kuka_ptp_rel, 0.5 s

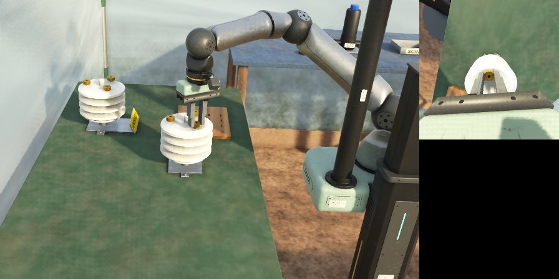R joints -51 59 83 84 -58 87 -78, 0 565 169, 0 0 -100, -50 86 0, 22. Torso joints 495. Base. Camera -1235 608 774, 88 -6 -47, -3 -100 6

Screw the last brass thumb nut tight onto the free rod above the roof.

PTP_REL {A1 -0.27, A2 -0.99, A3 -1.35, A4 -0.11, A5 1.21, A6 -0.98, A7 6.37}
GRIP(0.4)
